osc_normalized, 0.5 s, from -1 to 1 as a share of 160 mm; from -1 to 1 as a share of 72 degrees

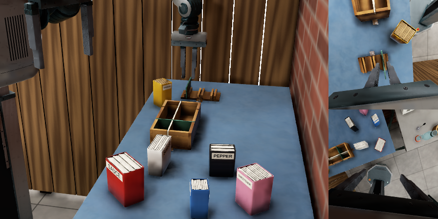R 442 -22 346, 0 0 -100, 0 -100 0, 128. L 288 652 90, 0 0 -100, -87 -49 0, 26. Base. Camera 1239 -597 627, -60 70 -40, 76 65 0

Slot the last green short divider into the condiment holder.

[0.000, 0.000, 0.000, 0.000, 0.000, 0.000, -1.00, -0.002, 0.000, -0.243, 0.004, -0.005, 0.001, 0.59, 0.000, 0.000, 0.000]
